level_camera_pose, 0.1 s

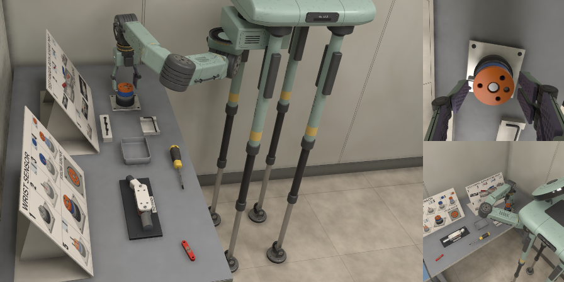R -217 986 1666, 0 100 0, 91 0 41, 71. Base. Camera 1075, 7 59 81, 99 -11 0
R446747667500600500591500541071 B500500500

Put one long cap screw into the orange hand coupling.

R446744667
